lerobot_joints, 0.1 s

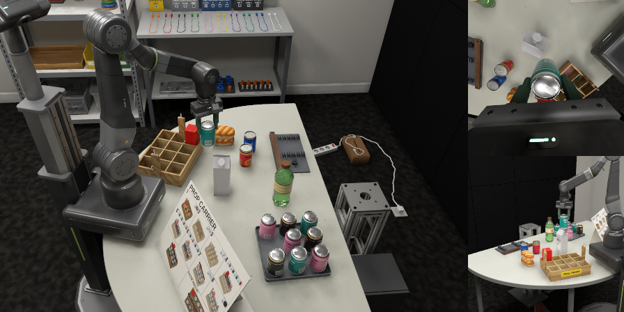R joints -56 15 104 0 61 104, 310 257 305, 0 0 -100, -74 -67 0, 57. Torso joints 478. Base. Camera 649 -879 1184, -15 74 -65, 98 22 2
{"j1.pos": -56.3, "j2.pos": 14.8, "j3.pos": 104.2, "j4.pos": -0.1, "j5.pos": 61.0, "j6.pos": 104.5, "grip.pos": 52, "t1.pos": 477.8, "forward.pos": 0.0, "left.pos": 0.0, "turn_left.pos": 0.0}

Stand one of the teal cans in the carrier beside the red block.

{"j1.pos": -66.3, "j2.pos": 15.8, "j3.pos": 103.5, "j4.pos": 0.5, "j5.pos": 60.8, "j6.pos": 118.2, "grip.pos": 43, "t1.pos": 477.9, "forward.pos": 0.0, "left.pos": -0.1, "turn_left.pos": 0.0}
